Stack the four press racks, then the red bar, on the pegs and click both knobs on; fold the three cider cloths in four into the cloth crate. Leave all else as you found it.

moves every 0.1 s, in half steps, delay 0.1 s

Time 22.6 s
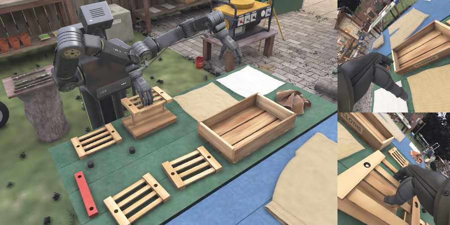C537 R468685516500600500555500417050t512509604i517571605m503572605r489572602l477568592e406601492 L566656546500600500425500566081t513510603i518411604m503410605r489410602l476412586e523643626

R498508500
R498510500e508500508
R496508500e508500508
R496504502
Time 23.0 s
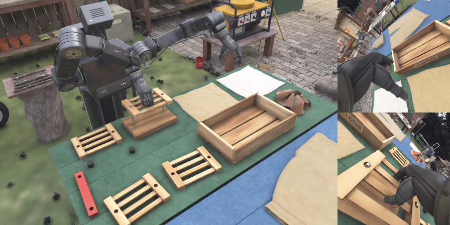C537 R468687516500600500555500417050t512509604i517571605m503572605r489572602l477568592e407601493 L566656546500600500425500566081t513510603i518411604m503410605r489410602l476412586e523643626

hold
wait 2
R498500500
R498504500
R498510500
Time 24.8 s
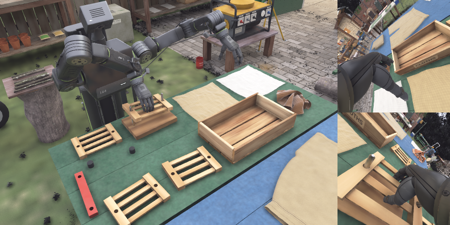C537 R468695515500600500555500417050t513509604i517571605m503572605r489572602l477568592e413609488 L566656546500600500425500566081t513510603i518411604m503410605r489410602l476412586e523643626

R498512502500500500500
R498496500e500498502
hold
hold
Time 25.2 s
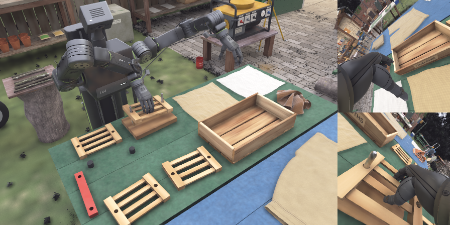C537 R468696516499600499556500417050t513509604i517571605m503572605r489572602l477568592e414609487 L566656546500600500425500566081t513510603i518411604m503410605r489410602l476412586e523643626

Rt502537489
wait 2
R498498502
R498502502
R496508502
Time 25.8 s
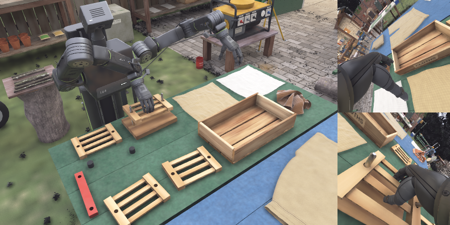C537 R468695516499600499556500417050t513509604i517571605m503572605r489572602l477568592e414609488 L566656546500600500425500566081t513510603i518411604m503410605r489410602l476412586e523642626

R496510500500502498500e508514494
R496512500e509520488
R496512500
R496512500
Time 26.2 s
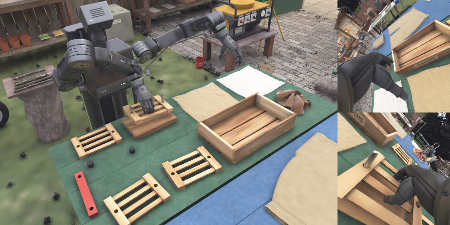C537 R468697515500600500555500416050t513509604i517571605m503572605r489572602l477568592e415612486 L566656546500600500425500566081t513510603i518411604m503410605r489410602l476412586e523643626

R498512502500500500500e510516492
R498512502e513522489
R498512502e513526485
R498510500e511524484
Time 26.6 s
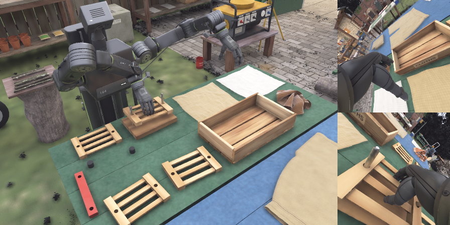C537 R468700516500600500555500417050t512509604i517571605m503572605r489572602l477568592e417615484 L566656546500600500425500566081t513510603i518411604m503410605r489410602l476412586e523643626

R496512500
R496512500
R496512502e508518492
R498512502e508522490
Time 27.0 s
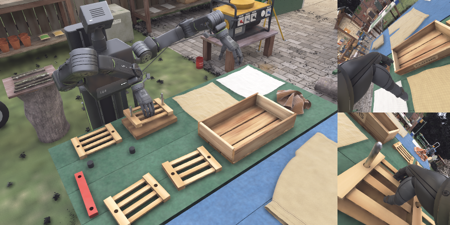C537 R468702515500600500555500417050t512509604i517571605m503572605r489572602l477568592e418618483 L566656546500600500425500566081t513510603i518411604m503410605r489410602l476412586e523643626

R498512502
R498512500
R496510500e506518492
R496510500e507522488
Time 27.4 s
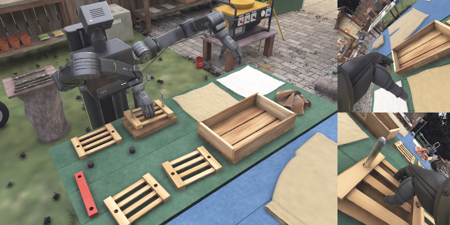C537 R468704516500600500555500417050t512509604i517571605m503572605r489572602l477568592e419621482 L566656546500600500425500566081t513510603i518411604m503410605r489410602l476412586e523643626

R496512500e507522488
R498512500e508518494
R498512500
R498510502
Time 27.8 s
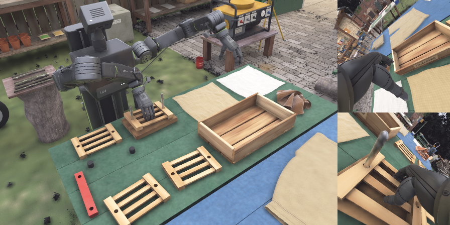C537 R468707515500600500555500417050t512509604i517571605m503572605r489572602l477568592e420624480 L566656546500600500425500566081t513510603i518411604m503410605r489410602l476412586e523643626

R498512502
R498510502
R498506500
R496502500
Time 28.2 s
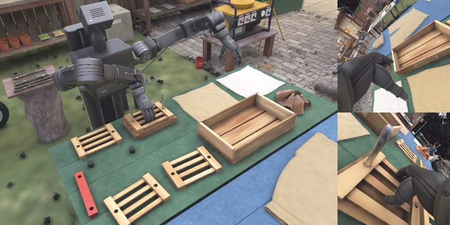C537 R468709516500600500555500417050t512509604i517571605m503572605r489572602l477568592e421625480 L566656546500600500425500566081t513510603i518411604m503410605r489410602l476412586e523643626

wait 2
R498500500t501527495i500486499m500491499r500496500
R498498500t500508500i500496500m500497500r500499500
Rt500499500i500501500m500501500r500501500l500501500
Rt500499500i500501500m500501500r500502500l500502500
Rt500499500i500502500m500502500r500502500l500503500
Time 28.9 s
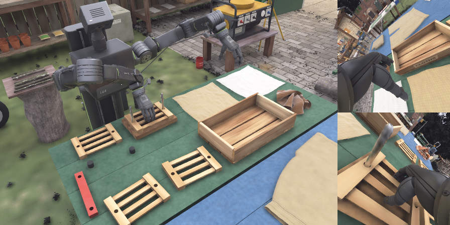C537 R468709516500600500555500417054t512506604i517573605m503573605r489574602l477569592e421625480 L566656546500600500425500566081t513510603i518411604m503410605r489410602l476412586e523643626

Rt500499500i500502500m500503500r500503500l500503500
Rt500494499i500506500m500506500r500506500l500507499
Rt500494500m500506500r500504500
Rt500497500i500502500m500506500r500501500
Ri500498500m500504500r500498500
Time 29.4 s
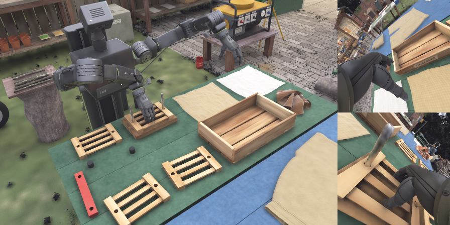C537 R468709516500600500555500416065t512501604i517579605m503578605r489578602l477577591e421625480 L566656546500600500425500566081t513510603i518411604m503410605r489410602l476412586e523643626

R498494500t500502500m500499500
R498486500t501511501i500495501m500497500
R496472500t502526498i500488500m500492499e488476505
R496460502t503535494i500482499m500489499e481456515
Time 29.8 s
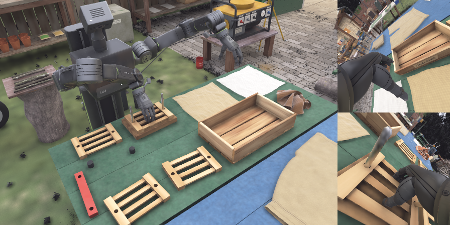C537 R468707516500600500555500416053t513509605i517574606m503576605r489577602l477577591e420624480 L566656546500600500425500566081t513510603i518411604m503410605r489410602l476412586e523643626

R500448498t502527494i500486499m500492499e473436527
R504438490t500501500i500499500m500499500e462424534
R515430471t498480504i501508501m500501501r500495500l500497501e450418538
R531424447t498469504i501515500m500508501r500500501l500499501e443430525
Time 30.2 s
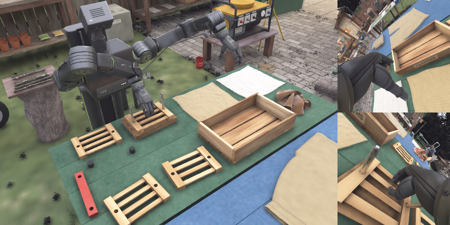C537 R469697514500600499555500417029t514526603i517565606m503570605r489576602l477576591e414611485 L566656546500600500425500566081t513510603i518411604m503410605r489410602l476412586e523643626

R541432430r500501500e452460504
R548450420l500502500e469492484
R550474416500502500500l500502499
R550490414500504500500e500532464
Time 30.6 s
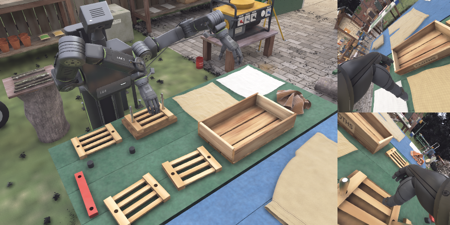C537 R477688501500600500555500416060t513503604i518576605m503576605r489576602l477576591e407607484 L566656546500600500425500566081t513510603i518411604m503410605r489410602l476412586e523643626

R550500414500506498500e508540464
R550504410498506498500e512540469
R550508408498506498500e515538475
R553508406e519538479
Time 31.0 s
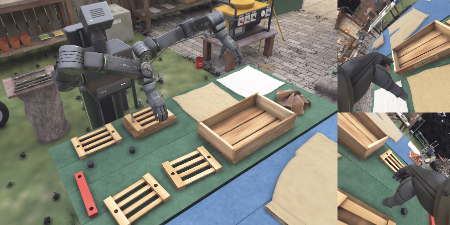C537 R486688486500600500552500415061t513503604i518576605m503576605r489577602l478575592e409614479 L566656546500600500425500566081t513510603i518411604m503410605r489410602l476412586e523643626

R553510404498506498500
R553512404
R553514404498506500500
R553514406500506500500
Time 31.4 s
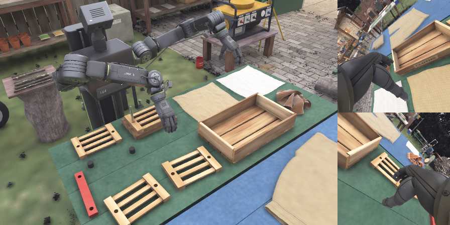C537 R496690469500600500550500413061t513503604i518576605m503576605r489577602l478575592e413621475 L566656546500600500425500566081t513510603i518411604m503410605r489410602l476412586e523643626

R550516410500506498500
R550518414498504498500
R548524418498504498500
R548534420498502498500e546588500
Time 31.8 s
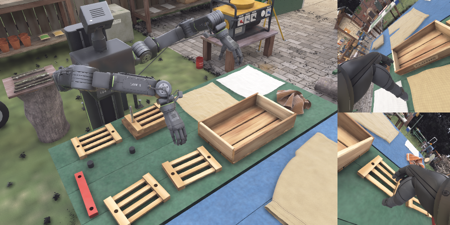C537 R505692453499600501547501412061t513503604i518576605m503576605r489577602l478575592e419632474 L566656546500600500425500566081t513510603i518411604m503410605r489410602l476412586e523643626

R543544428e546602500
R537552438e544604506
R528548449e541588516
R522540463e537576522
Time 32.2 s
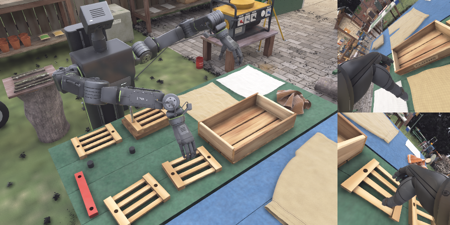C537 R513700442500600501547501412061t513503604i518576605m503576605r489577602l478575592e426648475 L566656546500600500425500566081t513510603i518411604m503410605r489410602l476412586e523643626

R513528477
hold
R500508498
hold
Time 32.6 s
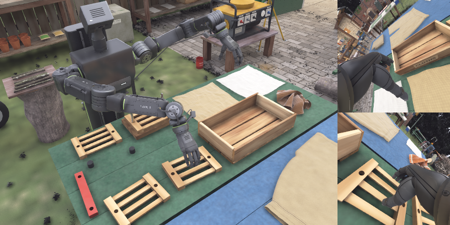C537 R515704438500600500547500412061t513503604i518576605m503576605r489577602l478575592e429654477 L566656546500600500425500566081t513510603i518411604m503410605r489410602l476412586e523643626

hold
hold
R498514502
R498530500e504532504
R498540500e506540504
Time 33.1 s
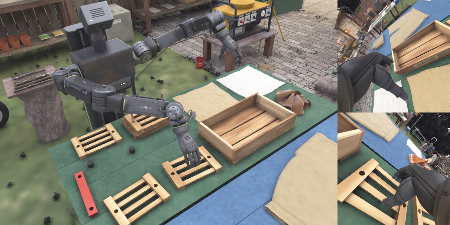C537 R515705439500600500547500412061t513503604i518576605m503576605r489577602l478575592e429656477 L566656546500600500425500566081t513510603i518411604m503410605r489410602l476412586e523643626

R496542500e508540504
R496528500e506528506 Le502502496
hold
R496502502
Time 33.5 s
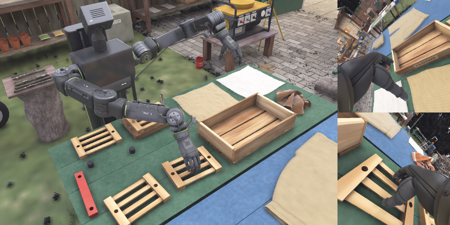C537 R515711438500600500547500412061t513503604i518576605m503576605r489577602l478575592e430661478 L566656546500600500425500566081t513510603i518411604m503410605r489410602l476412586e524643626

hold
hold
hold
R498500502
R498502502
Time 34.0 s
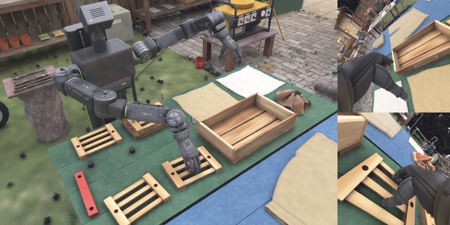C537 R515712438500600500547500412061t513503604i518576605m503576605r489577602l478575592e430661478 L566656546500600500425500566081t513510603i518411604m503410605r489410602l476412586e524643626

R496506502
R496508500e504518506
R496508500
R496510500
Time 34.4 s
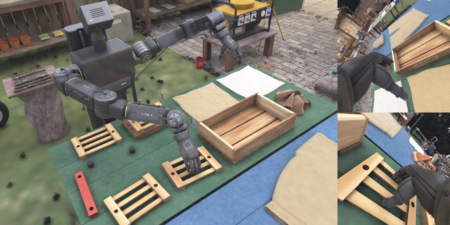C537 R515713438500600500547500412061t513503604i518576605m503576605r489577602l478575592e430663478 L566656546500600500425500566081t513510603i518411604m503410605r489410602l476412586e524643626

R496510500
R496510502
R496506502
hold
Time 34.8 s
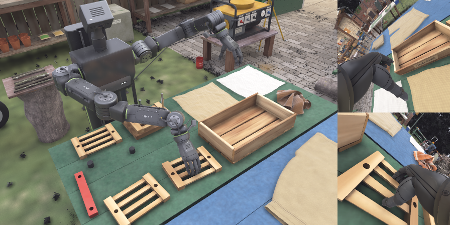C537 R515715438500600500547500412061t513503604i518576605m503576605r489577602l478575592e430664478 L566656546500600500425500566081t513510603i518411604m503410605r489410602l476412586e524643626

hold
hold
Rt500506500i500494500m500494500r500494500l499496500
Rm500489500r500489500l499496500
Ri500494500r500494500l499497500
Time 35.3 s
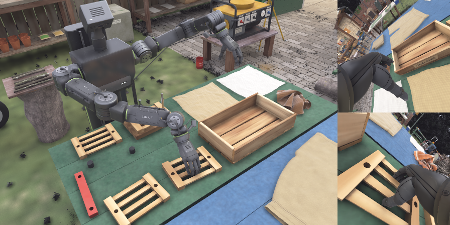C537 R515715438500600500547500412054t513506604i518572605m503572605r489572602l477570593e430664478 L566656546500600500425500566081t513510603i518411604m503410605r489410602l476412586e524643626

Rt500501500i500499500m500501500r501500500l499499499
Rt501517499i499494500m500500499r500499500l499499498
Rt502532495i499487499m500496499r500497500
Rt503540490i499480497m500490498r500495500
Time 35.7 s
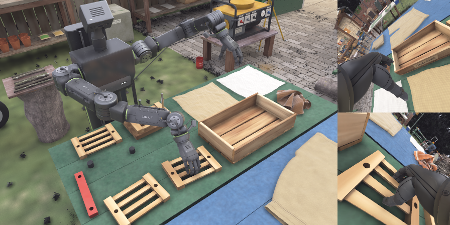C537 R515715438500600500547500412051t513508604i517571605m503572605r489571602l477567593e430664478 L566656546500600500425500566081t513510603i518411604m503410605r489410602l476412586e524643626

Rt502537490r501494500
Rt502538489i500477496m501487497l500499500
Rt502537489
Rm501487498
Rt501537489
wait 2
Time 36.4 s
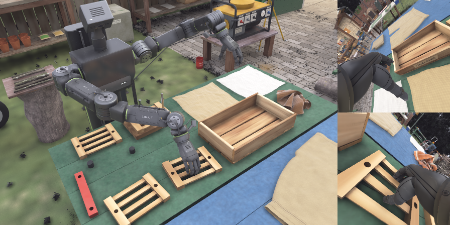C537 R515715438500600500547500412050t514509605i518571605m504571605r490571602l477566592e430664478 L566656546500600500425500566081t513510603i518411604m503410605r489410602l476412586e524643626

R496494502
R496486502
R496476502
R496464502
R494454504
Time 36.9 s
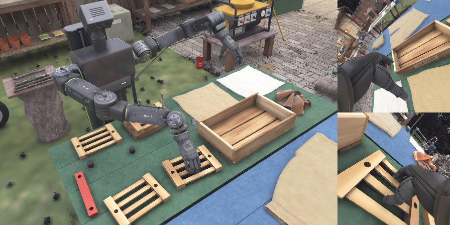C537 R515712438500600500547500412050t514509605i518571605m504571605r490571602l477566592e430663478 L566656546500600500425500566081t513510603i518411604m503410605r489410602l476412586e524643626

R490442510
R483428521
R474416535e469450471
R466410548e461428470
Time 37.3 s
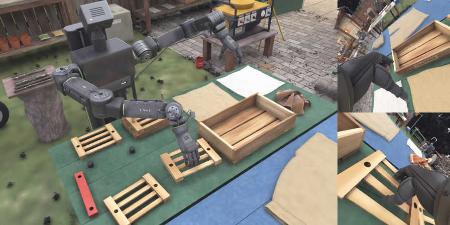C537 R513701441501600500547499412050t514509605i518571605m504571605r490571602l477566592e426657474 L566656546500600500425500566081t513510603i518411604m503410605r489410602l476412586e524643626

R459412558e461408478
R457422562e461406486
R457436562502498502500e464410496
R457448566502496502500e466414502
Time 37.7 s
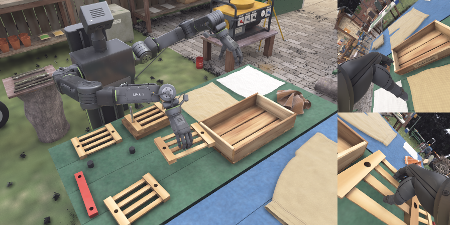C537 R507688451501600499547499412050t514509605i518571605m504571605r490571602l477566592e418641470 L566656546500600500425500566081t513510603i518411604m503410605r489410602l476412586e524643626

R457454568e467416510
R452458574502496500500e467414516
R450460578502494500500e469420521
R450462582t500538489r500494499e469430521
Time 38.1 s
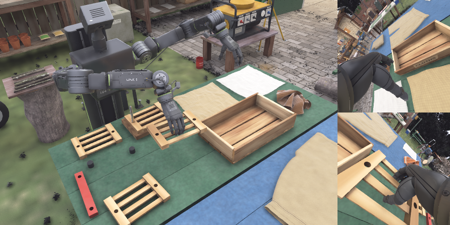C537 R500681464501600499550499413050t514509605i518571605m504571605r490571602l477566592e412626472 L566656546500600500425500566081t513510603i518411604m503410605r489410602l476412586e524643626

R450466584500494502500e473432527
R448470588500494502500e475440527
R448474588t500537490i500478497m500488498e474438533
R446478588502496502500t501536490i500479497e476440537
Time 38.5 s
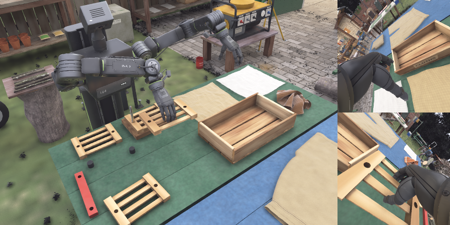C537 R491675478501600499552499415050t512509605i518571605m504571605r490572602l477566592e407615476 L566656546500600500425500566081t513510603i518411604m503410605r489410602l476412586e524643626

R446482588502496500500t501535491m500489498e478446537
R446488588502496500500t501534491i499480497e481458529
R446494586502496500500e485464529
R444498587e486454545
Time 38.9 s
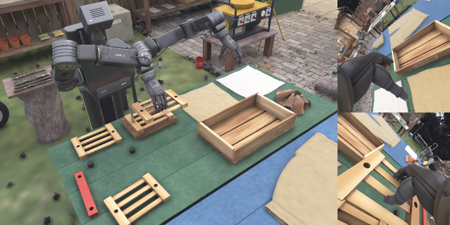C537 R482673493501600499554499416050t512508605i518571605m503571605r490572602l477566592e403606482 L566656546500600500425500566081t513510603i518411604m503410605r489410602l476412586e524643626

R442500589e488454551
R442502589e492460550
R444506583e496472540
R453510568
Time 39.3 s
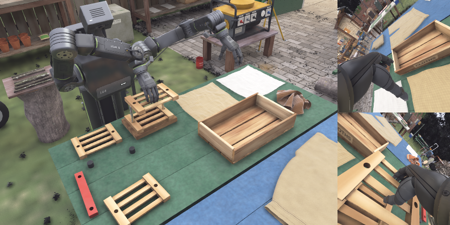C537 R473674508501600500555499416050t512508605i518571605m503571605r490571602l477566592e400599490 L566656546500600500425500566081t513510603i518411604m503410605r489410602l476412586e524643626

R463512552
R474520535
R483524521
R489520512
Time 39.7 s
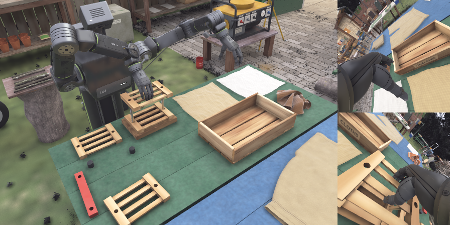C537 R468677515501600500555499416050t512508605i518571605m503571605r490571602l477566592e402598493 L566656546500600500425500566081t513510603i518411604m503410605r489410602l476412586e524643626

hold
hold
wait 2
R498500500t502534491
R498504500500498500500
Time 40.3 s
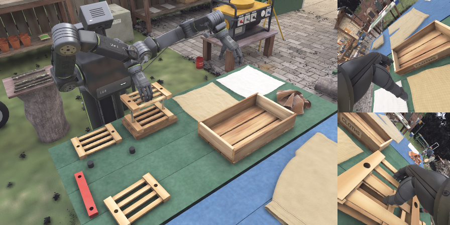C537 R468679516500600500555500416050t512508605i518571605m503571605r490571602l477566592e402598493 L566656546500600500425500566081t513510603i518411604m503410605r489410602l476412586e524643626

R498506498
R496508500
R496506500
R498506500
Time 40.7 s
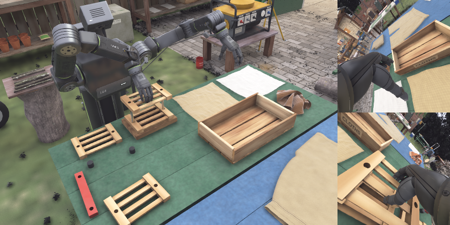C537 R468680515500600500556500417050t512508605i518571605m503571605r490571602l477566592e403598493 L566656546500600500425500566081t513510603i518411604m503410605r489410602l476412586e524643626

R498506500
R498506500
R496508502
R496508502
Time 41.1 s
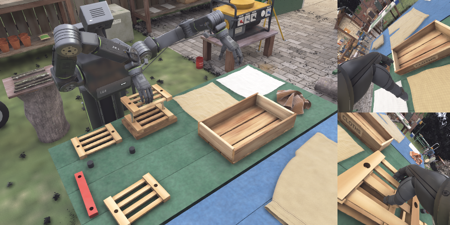C537 R468682515500600500556500417050t512508605i518571605m503571605r490571602l477566592e404599493 L566656546500600500425500566081t513510603i518411604m503410605r489410602l476412586e524643626

R498510502
R498510500
R498510500
R496512500t503535491
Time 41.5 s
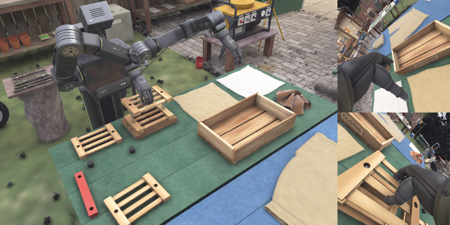C537 R468684516500600500556500417050t512508605i518571605m503571605r490571602l477566592e405599493 L566656546500600500425500566081t513510603i518411604m503410605r489410602l476412586e524643626

R496512500
R496512500
R498512500
R498512502
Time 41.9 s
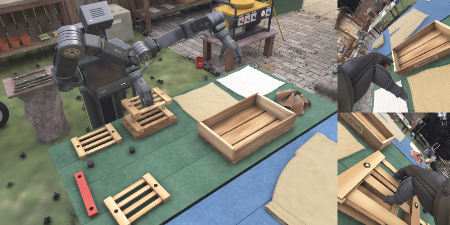C537 R468686515500600500556500417050t513508605i518571605m503571605r490571602l477566592e407600493 L566656546500600500425500566081t513510603i518411604m503410605r489410602l476412586e524643626

R498512502
R496512502e508502506
R496512500e508502506
R496510500
